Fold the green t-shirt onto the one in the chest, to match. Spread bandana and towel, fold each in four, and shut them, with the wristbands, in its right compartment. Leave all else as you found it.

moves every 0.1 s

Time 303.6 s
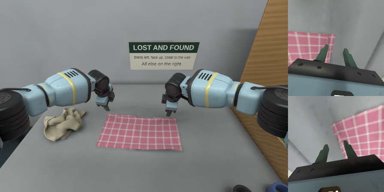C540 R533629370502597526480526406049e581555301 L454628382501596528521472594048e416558301 E500540

R475488469496517504500 L507487487496517504500
R475487469496517504500 L507488487495517504500
R475487469496517503500e496489502 L507487487495517504500
R475487469496517503500e494489502 L507487487496516503500
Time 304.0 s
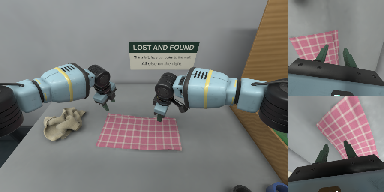C540 R523623358502598521458520412049e580551301 L456623377502597522543479588048e414554301 E500540

R475487470497517504500e494492502 L507487486496516503500
R474486470497517504500e493493501 L507485487496517504500
R475488469496517504500e491494502 L507487486496517504500
R475488471496517504500 L507487487496516504500
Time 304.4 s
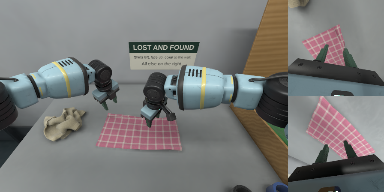C540 R510617344501599516433512427049e577547302 L460617370501599516567488573048e412550301 E500540

R475492476497516503500 L506491489496516503500
R474493482498516502500 L507494491497516501500e501493500
R475495485498516501500 L506496492498516501500
R475495486498516501500 L506495493498516501500
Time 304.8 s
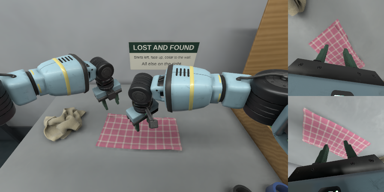C540 R499614336502599512417508445049e570546303 L462614366501599511583493555048e412548301 E500540

R475497485498516502500 L506496492497515501500
R475496485499516502500 L506495492497515501500
R475495486499516502500 L506495492497516501500
R475495486499515502500 L507495492498516501500
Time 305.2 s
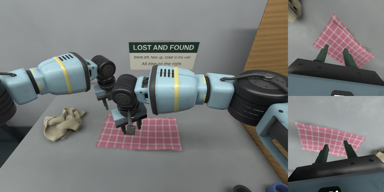C540 R489612330501599510407505464049e561547303 L465612363502600507593496536048e413547301 E500540

R475496485498515502500e478497499 L506495492498516501500
R475496485498516501500 L506495492497516501500
R475495486499516501500 L506496492497516501500
R475495485499516502500 L506496492498516501500
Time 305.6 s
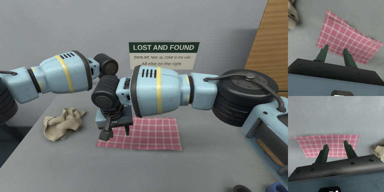C540 R478610324502600508401502488049e551546303 L467610359501600503599498513048e414546301 E500540

R475495485498516502500 L506495492498515501500
R476496486498514502500 L505495493498514501500e503494501
R485498492499508501500 L503497496498509501500
R495499498500503500500
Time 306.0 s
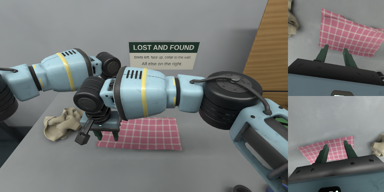C540 R468609319501600505400500508049e543546301 L469608356500600500600500493048e415545302 E500540

hold
hold
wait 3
L500501500
hold
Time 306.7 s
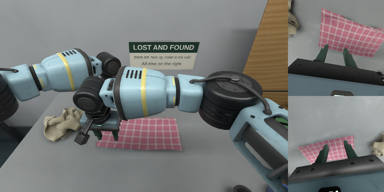C540 R468608319501600505400500508049e543546301 L469608356500600500600500493048e415545301 E500540

hold
hold
B502502500
B506507500
B512515500
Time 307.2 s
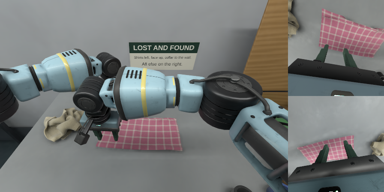C540 R468608319501600505400500508049e542546302 L469608356500600500600500493048e414545302 E500540

R498501501500500500500 B518523500
B523528501
B526531501
B526531500
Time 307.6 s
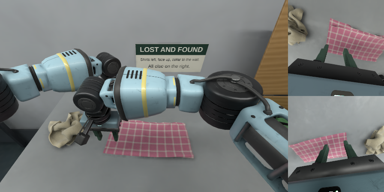C540 R468608319500600506400500508049e543546301 L469608356500600500600500493048e415545302 E500540

B524529500
B521525500
R501500499 B516519500
B510512500
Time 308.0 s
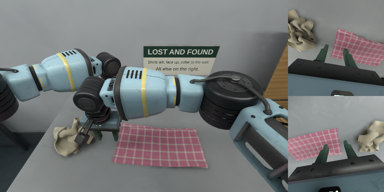C540 R468609319501600505400500508049e543546301 L470609356500600500600500493048e415545302 E500540

L502499498
hold
hold
hold
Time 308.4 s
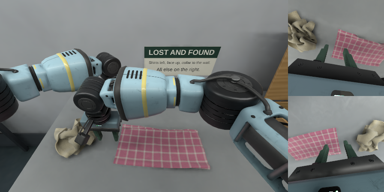C540 R468608319500600506400500508049e542546301 L469608356500600500600500493048e415545302 E500540

hold
hold
hold
hold
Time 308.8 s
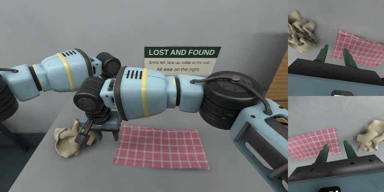C540 R468609319500600505400500508049e543546301 L469608356500600500600500493048e415545301 E500540

R500501500 L500502500
R500508500499500500500e501519503 L500509500499500500500e498519502
R500516499e502540506 L500518499e495539505
R500524500499500500500e502551508 L499527499498500500500e493550506
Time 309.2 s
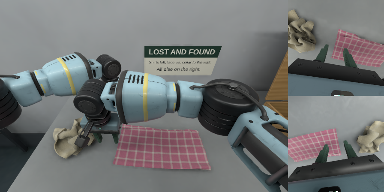C540 R468610317500600504400500508049e543554301 L470610355500600499600500493048e414552301 E500540

R500524501e501551507 L499525500e494549506
R500525500e500550505 L500525500e496546505
R500521500e499542504 L501521500e497539504
R500519501e498537503 L500518500e498534504
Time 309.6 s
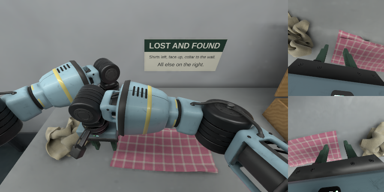C540 R468610309501600503400500508049e543562296 L469610347500600498600500493048e412559296 E500540

R500517501e498535502 L499516501501500501500e498531503
R500517500501500500500e497535501 L500517500e499531503
R500517501e497535500 L500517500e499531502
R500518501e496536499 L500518500501500500500e500531502
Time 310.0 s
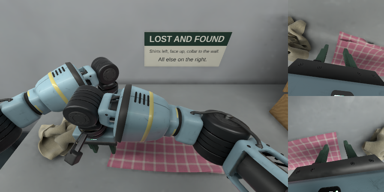C540 R468607306501600504400500507049e542569292 L469607343500600499600500493048e411564293 E500540

R499515501501500500500e495535498 L500515501e501530502
R499509501e493531497 L500508501e502525502
R500502501e494520496 Le502514501
L501499500
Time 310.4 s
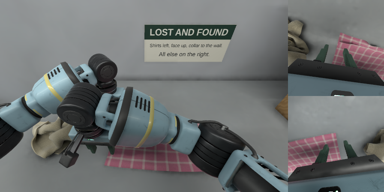C540 R468604303501600505400500507049e540572288 L469604340500600499600500493048e412565291 E500540

hold
R500502499500501500500 L500502500500500500500
hold
R501505499499500499496 L502505499500500499497
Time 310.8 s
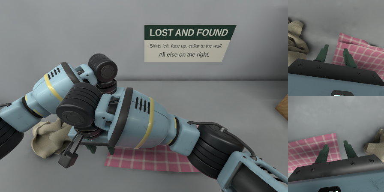C540 R468604303500600505400500508049e539573288 L469603341500600500600500493048e412565291 E500540

R502518496497500497500e503498501 L507517496500500497500
R501530494495500497500e504495503 L510527495500500496500
R501530496496500498500e505497503 L507528497500500497500
R501523499e504498502 L503524499
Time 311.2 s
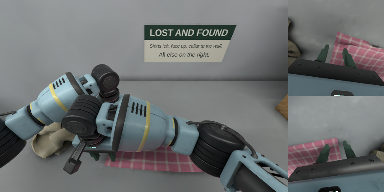C540 R469614301504600500400504508045e541572289 L472613339504600500600496493045e412571289 E500540

R500514500e503497502 L500515500
R500508500e502496502 L500507500
R500506500 L500506499
R500504500 L500505500
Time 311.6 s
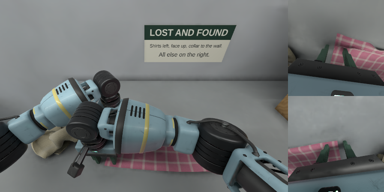C540 R469618302504600500400504508045e542571290 L472617339504600500600496493045e412573289 E500540

R500503499
hold
hold
R500501500 L500502500
R500502500 L500503500
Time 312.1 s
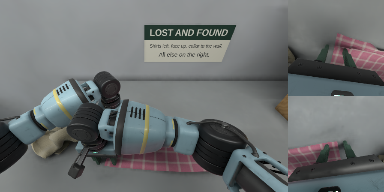C540 R469619301504600500400504508045e542571290 L472618339504600500600496493045e412573289 E500540

R500502501
R500502501
hold
hold
R500503501
R500504501
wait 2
R502504501500500499493 L501503500500501499492
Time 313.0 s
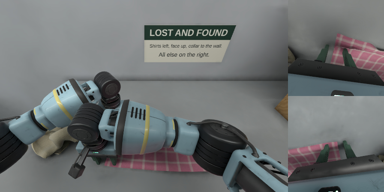C540 R469619302503600500400503508045e542571290 L472618339504600500600496493045e412573289 E500540

R503504500500500499486 L503503500500501499485
R505504500 L505504500
R506504500500501499492 L507503499500500499492
R506504501 L507503499
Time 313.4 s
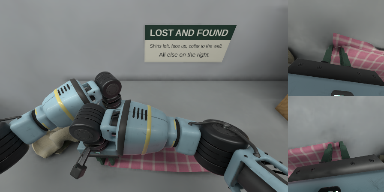C540 R470619301504600500400504508023e543572290 L474618339504600500600496492022e413573289 E500540

R505504501500500500490 L504503500500500500490
R505504500500500500490 L504503500500500500490
R505504500500500500496 L503504500499500500496
R505504500 L504504500
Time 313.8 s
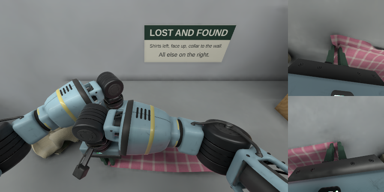C540 R471619301504600500400504508013e545572290 L475618339505600500600495492012e414573289 E500540

R505504500500500500494 L504504500500499500495
R505504501500500500495 L504504500500500500495
R505504501 L504504500
L503504500
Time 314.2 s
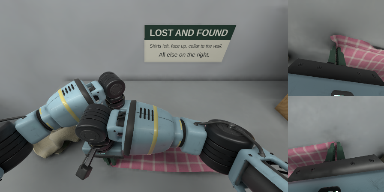C540 R473619301504600501400504508008e547572290 L477618339505600500600495492004e415573290 E500540

hold
hold
L501503500500500501490
R503500500 L502500500
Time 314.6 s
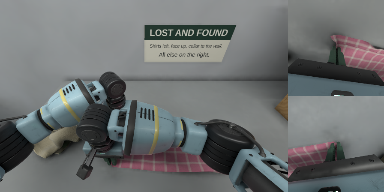C540 R473619301504600500400504508008e547572290 L478618339504600500600496492003e416573290 E500540

R505496500 L503496500
R505492500e506493503 L504493500
R506490500500500501500e508488505 L505490500
R510487500501500501500e513485507 L510487500500499501500
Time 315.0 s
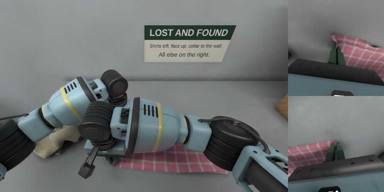C540 R475617301504600500400504508008e549570291 L479616338504600500600496492003e417572290 E500540

R515485499501500501500e517487506 L515484500500499502500
R517483499502500502500e519490505 L517483499500500502500
R517483499503500502500e520486505 L517483499
R517484499502500501500e520481506 L516484499500500502500
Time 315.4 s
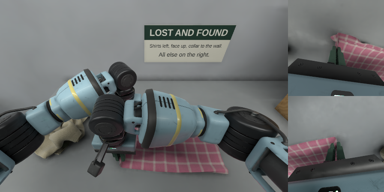C540 R482609301501600504400501508008e558564294 L486608338502600500600498493003e423568293 E500540

R516485499502500501500e518484504 L515484499e515486506
R510491499 L510491500e508489504
L503496501
hold
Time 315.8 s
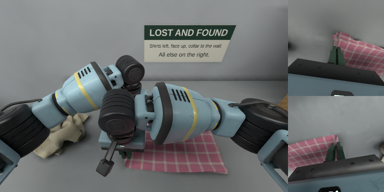C540 R487605300500600506400499508008e563560295 L490604338500600500600500493003e427564295 E500540

hold
hold
R512491499501500500500 L511492499
R523483498503500500500e523482502 L521483499e517485504
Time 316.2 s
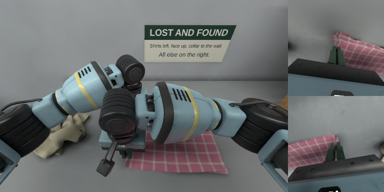C540 R489603300500600506400500508008e565559295 L492602338501600500600499493003e429563295 E500540

R527479498504500500500e527473502 L525478499e520477506
R526479498503500500500e525478500 L525479499500499500500e521479504
R525479499503499500500e524484498 L524479499
R525478499503499500500e524479497 L523478500
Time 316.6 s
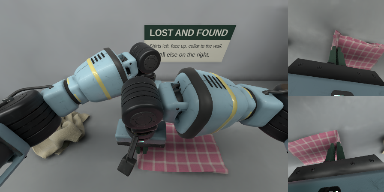C540 R500594299500599512400499508008e576550295 L503593337500600500600500493003e438554297 E500540

R525479498503500499500e525474496 L524479499
R525478498503500499500e524476494 L524479499
R525478499503499500500 L524478499
R525479499503499500500 L524478499501499500500e526479497
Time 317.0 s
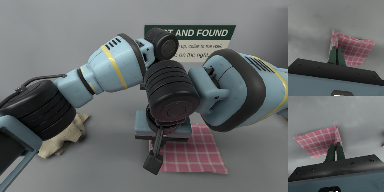C540 R511584299500599517400498507008e587540292 L513583337501600500600499493003e450547296 E500540

R525479498503500499500 L524480499e526476496
R523479499503500499500e522483490 L522480500e526478494
R514487499e514486493 L513487500
Re505493498 L504496500
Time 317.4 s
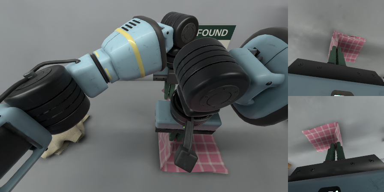C540 R520576298500598521400499506008e595534289 L522575336500600501600500494003e459539294 E500540

hold
hold
hold
hold
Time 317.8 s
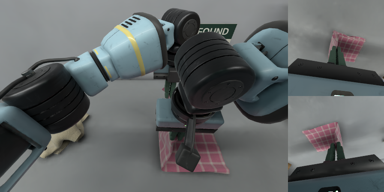C540 R520574298500598521400499506008e595532288 L522574336500600501600500494003e459538294 E500540

hold
R499500500 L498501501 B500499500
R497500500 L497500501 B500497500
R496500500 L496500500 B500496500
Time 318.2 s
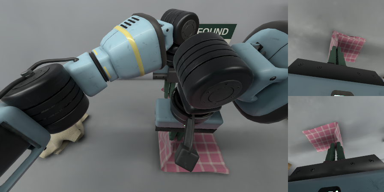C540 R519574298500598521400499506008e595532288 L521574336501600501600500494003e459538294 E500540

R496500499 L495500500 B500495500
R494500499 L493500501 B500494500
R492500500 L493500501 B500493500
R492500500 L492501500 B500491500
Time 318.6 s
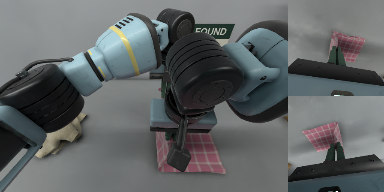C540 R517574298501598521400499506008e592532290 L519574336500600501600500494003e456539295 E500540

R491500500 L491501500 B500490500
R490500500 L490500500 B500490499
R489500499 L489500500 B500489499
R487500499 L487500501 B500488500
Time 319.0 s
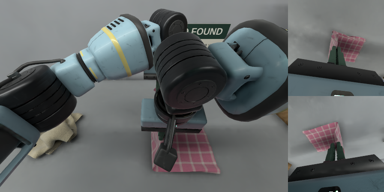C540 R513574298501598521400499506008e588532291 L515574336500600501600500494003e451540296 E500540

R487500500 L487500501 B500487500
R487500500 L486500501 B499486500
R486500500 L486500500 B499486500
R485500499 L485500500 B500485500
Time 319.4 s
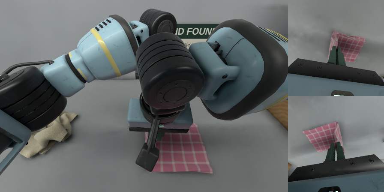C540 R506575298501598521400499506008e581531293 L508574336501600501600499494003e444541297 E500540

R484500500 L484500500 B500484499
R484500500 L484501501 B500484499
R484499499 L484500501 B500484500
R483499499 L483499500 B500484500
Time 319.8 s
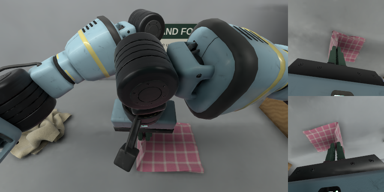C540 R499574298501598521400499506008e574531294 L501574336500600501600500494003e438543297 E500540

R483500500 L483500500 B500483500
R483500500 L483500501 B500483499
R484500500 L483500501 B500483499
R483500499e485496500 L483500500e484498499 B500483500
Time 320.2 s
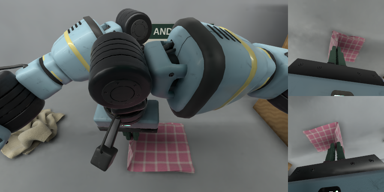C540 R492574298501598521400499506008e567531295 L494574336501600501600499494003e431544297 E500540

R483500499 L483500500 B500484500
R484500499 L484500500 B500484500
R484500500 L484501501 B499484499
R484500500 L484500501 B499484499
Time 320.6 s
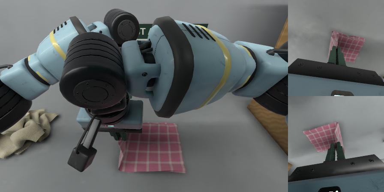C540 R485574298501598521400499506008e560529295 L487574336501600501600499494003e424544296 E500540

R485500499 L485500500 B500485500
R486500499 L485500500 B500486500
R486500500 L486500501 B500486500
R487500500 L487500501 B500487500
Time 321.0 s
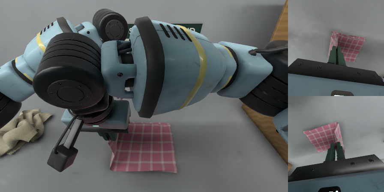C540 R479574298501598521400499506008e554529294 L481574336501600501600500494003e420545295 E500540

R488500500 L488500500 B500488500
R488500500 L488500501 B500489499
R489500500 L489500501 B500490499
R491500499 L491500500 B500490500
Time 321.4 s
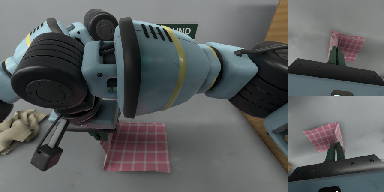C540 R473574299501598521400499506008e549529294 L475574336501600501600500494003e415545294 E500540

R492500499 L492500500 B500491500
R493499499 L493500500 B500493500
R494500500 L494500501 B500494500
R495500500 L494500501 B500495500
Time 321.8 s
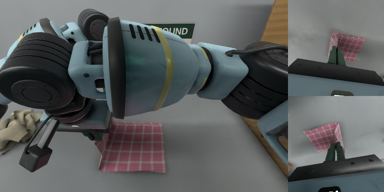C540 R470574299501598521400499506008e546529293 L472574336500600501600500494003e412546294 E500540

R497500500 L496500501 B500496500
R498500499 L498500500
R498500499 B500499500
hold
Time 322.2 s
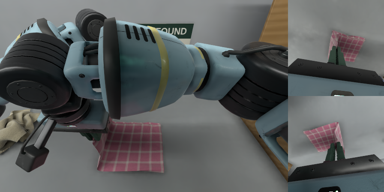C540 R469574299501598521400499506008e544529293 L471574336500600501600500494003e411546293 E500540

hold
hold
R500500500 L500500500
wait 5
R503496500500499500500 L503496500
R507494500 L507493499500499501500e506490502
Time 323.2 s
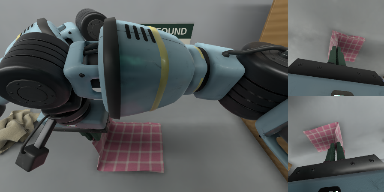C540 R469574299501598521400499506008e545529293 L471574336500600501600500494003e412546293 E500540

R512502499499499500500 L513501499e507488502
R516512499 L517512499500500500500e507492502
R518518500 L518518500e508497502
R518519499499500501500 L517518500e508495502
